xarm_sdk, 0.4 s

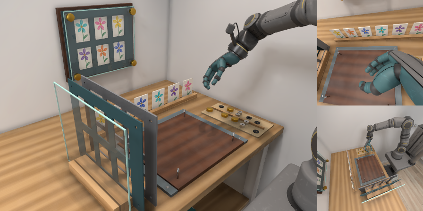R 440 -56 208, -23 77 -60, 82 -18 -55, 23, tips 13 23 104, 18 57 104, 4 59 105. Base. Camera 7 580 511, 64 -62 -45, -68 -73 2
arm.set_servo_cartesian([440.5, -55.9, 208.0, -137.7, -35.9, 49.5])
arm.set_gripper_position(242)
arm.move_thumb(13.2, 22.5, 103.6)
arm.move_index(17.6, 56.7, 104.4)
arm.move_middle(3.5, 59.4, 104.5)
base.move(0.0, 0.0, 0.0)

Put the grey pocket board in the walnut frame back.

arm.set_servo_cartesian([473.3, 49.1, 172.4, -111.3, -29.6, 23.2])
arm.set_gripper_position(288)
arm.move_thumb(12.2, 19.5, 104.6)
arm.move_index(17.7, 59.7, 105.4)
arm.move_middle(3.5, 59.5, 105.5)
